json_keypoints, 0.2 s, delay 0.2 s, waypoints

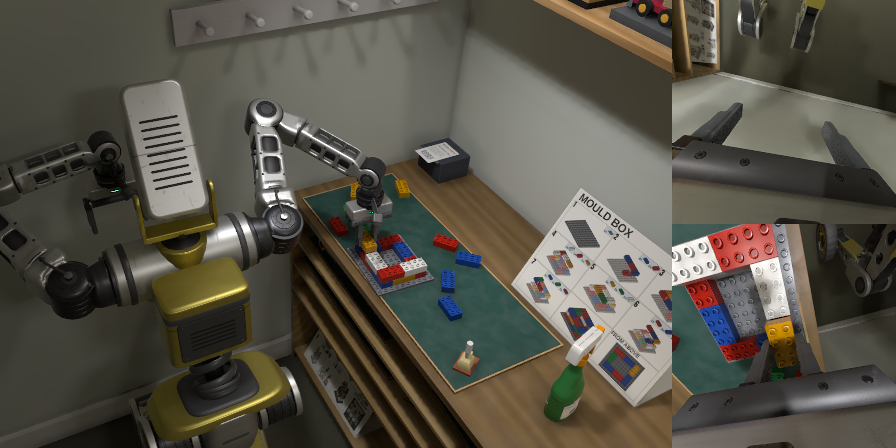R 124 -495 74, 0 0 -100, 6 100 0, 31. L 333 73 175, 0 0 -100, 0 100 0, 110. Base. Camera -1031 236 1216, 68 -38 -63, -46 -89 3
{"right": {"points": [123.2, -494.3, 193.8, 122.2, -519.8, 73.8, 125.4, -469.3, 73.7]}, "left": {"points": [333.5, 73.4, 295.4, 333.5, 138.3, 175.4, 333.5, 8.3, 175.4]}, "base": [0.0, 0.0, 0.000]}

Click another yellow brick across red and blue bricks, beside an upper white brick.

{"right": {"points": [122.6, -494.0, 179.1, 122.6, -504.4, 59.2, 123.8, -484.3, 59.1]}, "base": [-0.2, 0.0, 0.001]}
